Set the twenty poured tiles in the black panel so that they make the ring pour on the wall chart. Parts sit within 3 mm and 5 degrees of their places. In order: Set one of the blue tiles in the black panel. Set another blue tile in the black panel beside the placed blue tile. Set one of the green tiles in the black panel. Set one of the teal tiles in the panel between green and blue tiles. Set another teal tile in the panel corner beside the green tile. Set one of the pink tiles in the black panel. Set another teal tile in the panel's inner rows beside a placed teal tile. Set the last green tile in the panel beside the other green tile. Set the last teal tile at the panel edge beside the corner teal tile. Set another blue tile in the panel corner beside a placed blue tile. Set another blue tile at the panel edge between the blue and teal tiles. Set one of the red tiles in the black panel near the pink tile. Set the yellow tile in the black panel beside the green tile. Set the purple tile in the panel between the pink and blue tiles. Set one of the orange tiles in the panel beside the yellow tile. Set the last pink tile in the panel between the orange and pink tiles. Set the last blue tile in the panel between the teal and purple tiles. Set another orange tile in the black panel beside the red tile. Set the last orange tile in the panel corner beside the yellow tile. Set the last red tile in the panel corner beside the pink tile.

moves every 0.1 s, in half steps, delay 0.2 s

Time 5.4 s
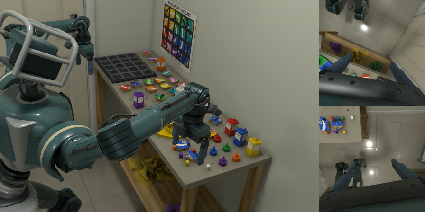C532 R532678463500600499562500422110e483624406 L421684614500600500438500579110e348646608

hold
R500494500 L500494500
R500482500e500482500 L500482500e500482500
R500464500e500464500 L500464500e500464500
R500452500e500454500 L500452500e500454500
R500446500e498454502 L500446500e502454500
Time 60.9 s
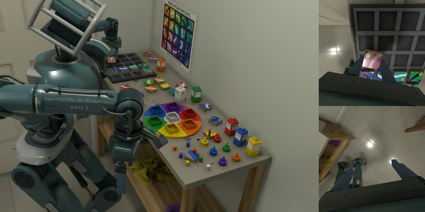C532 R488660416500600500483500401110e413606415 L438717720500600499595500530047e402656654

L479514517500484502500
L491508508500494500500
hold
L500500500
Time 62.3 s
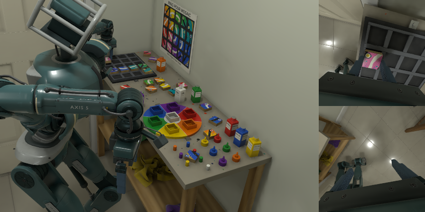C532 R488660416500600500483500401110e413606414 L432724725500600501590500544047e404660655

L500506500
L500504500500500500510
L500504500500500500506
hold
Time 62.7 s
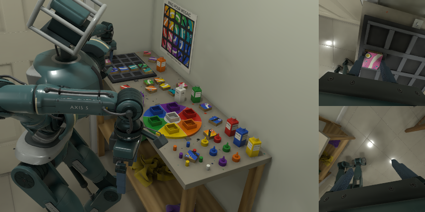C532 R488660416500600500483500401110e413606414 L433726724500600501590500544047e404661655

hold
hold
hold
L500484500
L505468493500504500507
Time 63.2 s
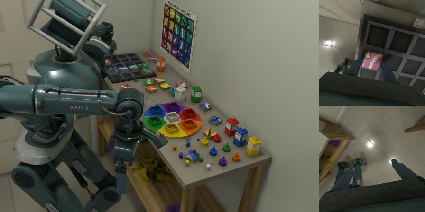C532 R488660416500600500483500401110e413606414 L433727724500600501590500544053e404661655

L521458465500524500500
L539458435498546500500e459482478
L553466413498562500500e453488473
L561476401498570500500e462490475
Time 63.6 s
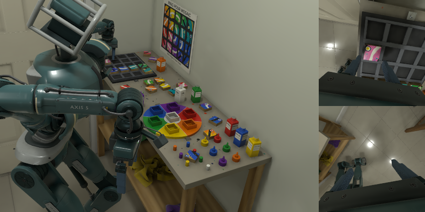C532 R488660416500600500483500401110e413606414 L437719717500600501596500528060e399657653

L566484394498576500500e469490478
L566488394498576500500e476494483
L566492394498576498500e488494490
L566496394496576499500e495496497
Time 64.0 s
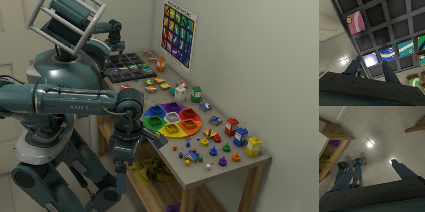C532 R488660416499600500483500401110e413606414 L450714696500600501597501475060e392655648

L565498392496576501500e505502505
L567500392498576500500e515504511
L566504394498576500500e524500517
L564506395498574500500e536498523
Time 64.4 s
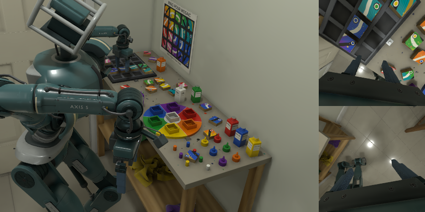C532 R488660416500600500483500401110e413605414 L464713673500600501568501427060e393655649

L566508394498574500500e549502531
L564512397498572500500e560506534
L556516407498566500500e564504534
L545520423498554500500
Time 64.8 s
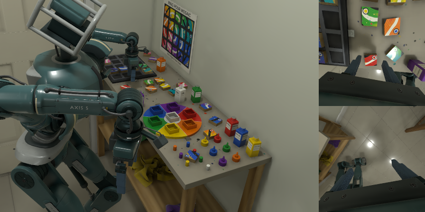C532 R488660416500600500483500401110e413606414 L477715651500600501519501402060e403655655

L530520449498536498500
L517520472498520498500
L508512488
hold
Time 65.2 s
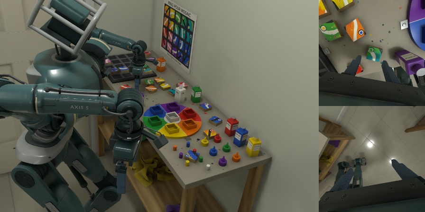C532 R488660416500600500483500401110e413605414 L484719639500600500490500401060e413655659

hold
hold
L500500500500500500500
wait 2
L498520500
L498538500
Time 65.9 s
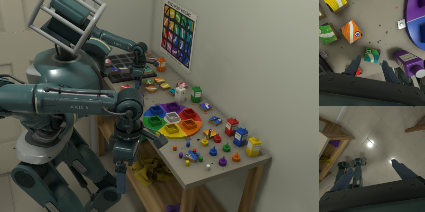C532 R488660416500600500483500401110e413605414 L485720638500600500489500401060e413655659

L500540500
L500532500e509504502
L500520500e504506501
L500510500500500500480
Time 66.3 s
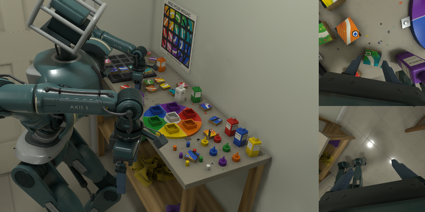C532 R488660416500600500483500401110e413606414 L485727638500600500489500401060e415654660

L500504500
hold
hold
hold
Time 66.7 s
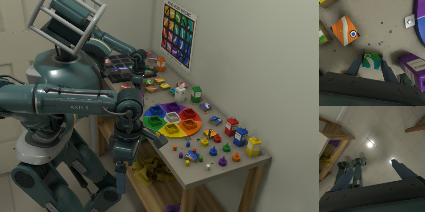C532 R488660416499600500483500401110e413606414 L485729638500600500489500401048e415655660

hold
L500500500500500500492
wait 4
L500484500
L499468506
L496450529500494500500
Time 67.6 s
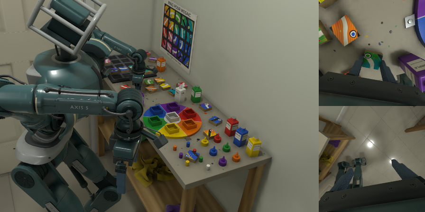C532 R488660416499600500483500401110e413606414 L485728638500600500489500401047e415655660

L488442560500488500500e462502485
L480448592500482500500e457504482
L477464613502478500500e466502485
L475476624502478502500e480496490
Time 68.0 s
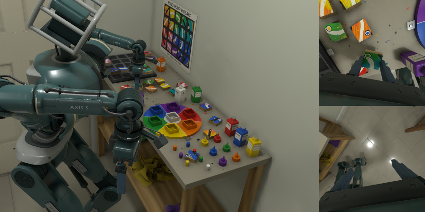C532 R488660416500600500483500401110e413606414 L482717650500600499497499400047e408655657

L475484626502478500500e489496494
L474490628502476500500
L473494626502476502500e511502506
L473500626502476502500e520506510
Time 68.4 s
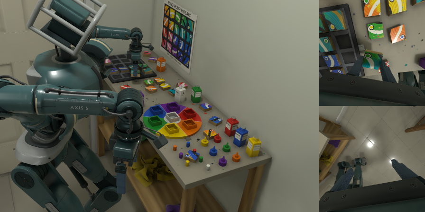C532 R488660416499600500483500401110e413606414 L477713677501600499514499401047e405654656

L474504628502476502500e531506514
L474508628502476502500
L475512624502478502500
L476518609502480500500
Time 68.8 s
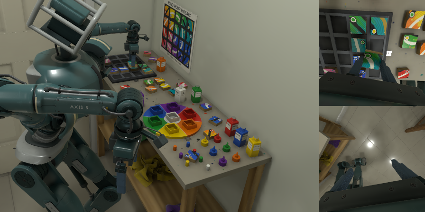C532 R488660416500600500483500401110e413605414 L471713704500600499532499405047e412655659

L480522592504484501500
L488522562504488501500e547512511
L497520533e532512506
L499514515e515508503
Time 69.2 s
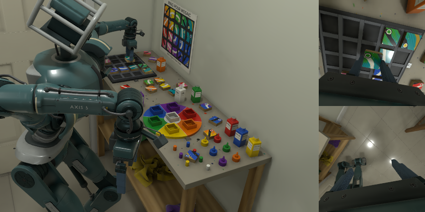C532 R488660416499600500483500401110e413606414 L467717723500600499543499410047e424656662

hold
hold
hold
hold
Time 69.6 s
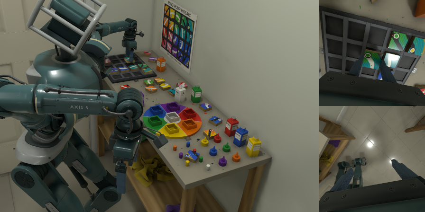C532 R488660416500600500483500401110e413606414 L467719725500600500544500410047e425657662

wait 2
L500510500501498496500
L498520500502498491500
L498524500
L500524500502500498500
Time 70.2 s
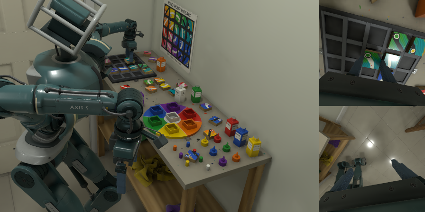C532 R488660416499600500483500401110e413606414 L467721725503600501545500410047e424658662

L502520500
L500514500
L500508500
L500502500500500500510
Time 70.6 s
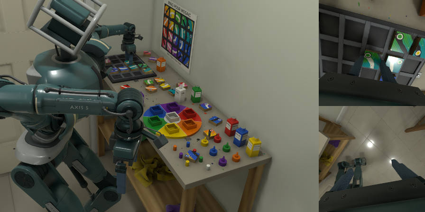C532 R488660416499600500483500401110e413606414 L467726725504600502545500411047e423659662

L500502500500500500506
hold
L500500500
hold
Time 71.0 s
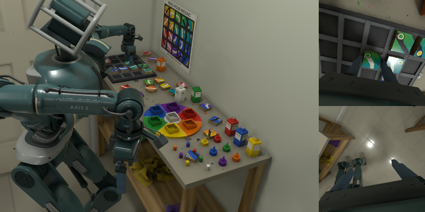C532 R488660416500600500483500401110e413606414 L467726725504600502545500411053e423659662

hold
L502484500
L505468493500506500504
L522462467502530498500
L540464438501556496500e459494488
L556470415500574492500e459502488
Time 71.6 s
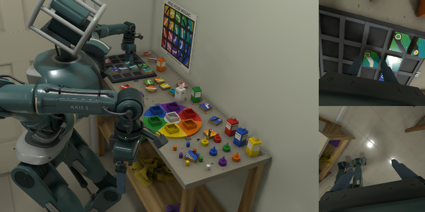C532 R488660416499600500483500401110e413606414 L468722723504600502541500409057e421657661

L564480405498584492500e472502492
L565490401498588492500e485504495
L565496399496588491500e500510500
L564502397492590491500e509510502
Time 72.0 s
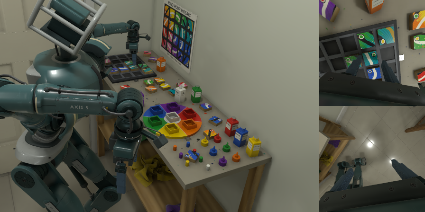C532 R488660416499600500483500401110e413606414 L480716705510599499486500401057e414658660

L562506397492588493500e524506507
L555512409493576495500e526508507
L546514425493564495500
L529518451495544497500
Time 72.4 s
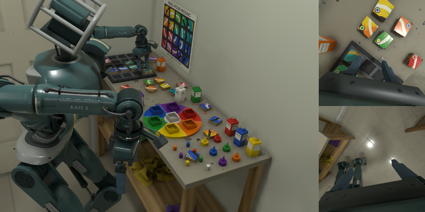C532 R488660416499600500483500401110e413606414 L493716683512599488429500430057e418659661

L517516472496524499500
L505510487498510498500
hold
hold
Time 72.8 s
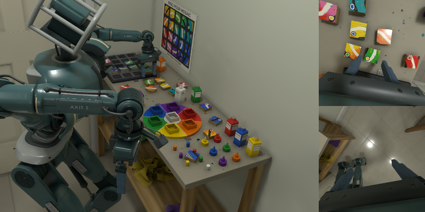C532 R488660416499600500483500401110e413606414 L498719674509598482412500453057e422659662

hold
hold
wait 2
L500520502
L502538502
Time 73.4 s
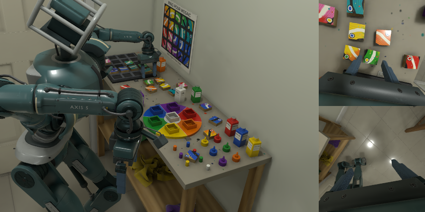C532 R488660416500600500483500401110e413606414 L498720674510598482412500453057e421659662

L502540500
L500532500
L498520500
L500510500500500500483
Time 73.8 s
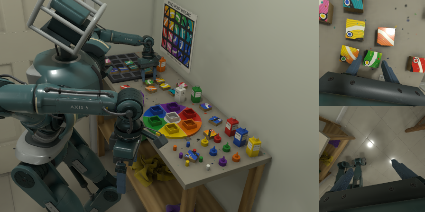C532 R488660416500600500483500401110e413606414 L498727674510598482412500453057e423659662

L500504500
hold
hold
hold
